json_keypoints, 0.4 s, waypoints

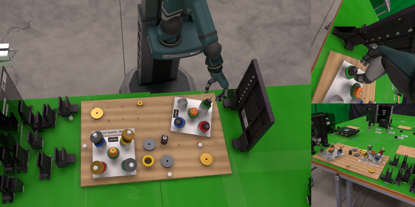R 472 99 121, 19 -38 -91, 64 74 -17, 42, tips 15 18 124, 22 75 125, 4 75 125. Base. Camera 1157 -405 1448, -46 15 -88, 22 97 6
{"arm": {"points": [448.8, 144.7, 230.1, 451.5, 76.1, 126.8, 491.8, 122.7, 115.8], "thumb": [15.4, 18.0, 124.3], "index": [21.6, 75.5, 125.0], "middle": [3.8, 75.5, 125.4]}, "base": [0.0, 0.0, 0.000]}

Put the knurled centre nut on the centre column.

{"arm": {"points": [454.4, 89.6, 247.3, 446.7, 29.7, 139.1, 496.7, 66.7, 133.1], "thumb": [15.6, 17.3, 124.3], "index": [21.6, 75.3, 125.0], "middle": [3.8, 75.3, 125.4]}}
